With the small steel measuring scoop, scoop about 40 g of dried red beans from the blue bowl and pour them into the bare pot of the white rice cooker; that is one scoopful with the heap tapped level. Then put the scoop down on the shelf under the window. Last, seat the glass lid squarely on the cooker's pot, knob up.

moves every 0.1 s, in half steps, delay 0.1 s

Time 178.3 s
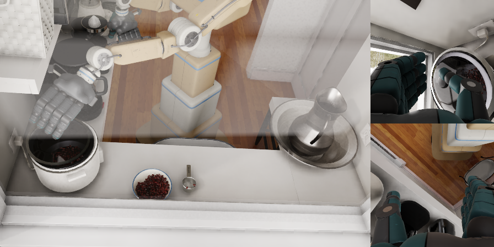C549 R451780608501600500569500428156t500404681i543593684m514593684r486593684l457593684e512740657 L414723429448550431494579562030t500529680i543474684m514474684r486474684l457474684e520691520

L509494501
L509496501
L509496501
hold
L506494502
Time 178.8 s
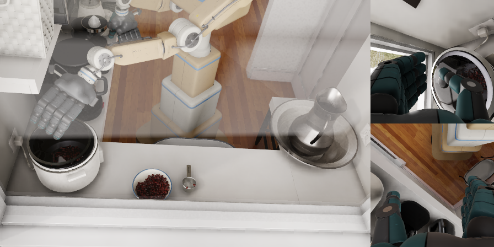C549 R451780608501600500569500428156t500404681i543593684m514593684r486593684l457593684e512740657 L415724428448550431495579562030t500529680i543474684m514474684r486474684l457474684e520691519

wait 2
L506496502
hold
L507494500
L507494500
L507496500
hold
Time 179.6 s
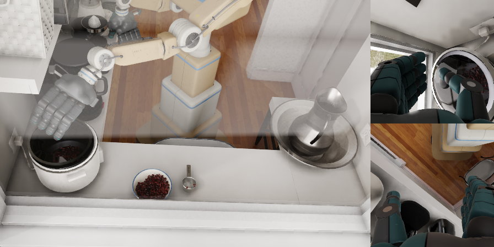C549 R451780608501600500569500428156t500404681i543593684m514593684r486593684l457593684e512740657 L415723427448550431495579562030t500529680i543474684m514474684r486474684l457474684e521691519

hold
hold
hold
L507494507500504500500
L507494510500510500500
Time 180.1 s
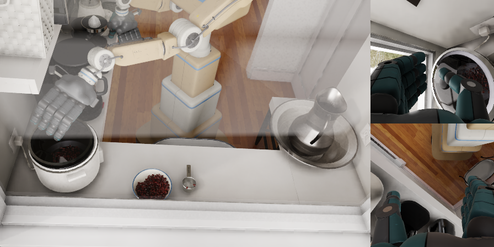C549 R451780608501600500569500428156t500404681i543593684m514593684r486593684l457593684e512740657 L415723428447550432495579562030t500529680i543474684m514474684r486474684l457474684e521692519

L509496509500512500500
L509498509500510500500
L509496509499510502500
L509496509499510502500
L509496509500510500500
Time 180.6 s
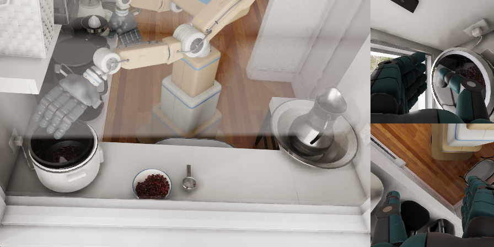C549 R451780608501600500569500428156t500404681i543593684m514593684r486593684l457593684e512740657 L417723429441550437501579561030t500529680i543474684m514474684r486474684l457474684e525696518

L507496507500510500500
L508496503
L508494499
L508496499
hold
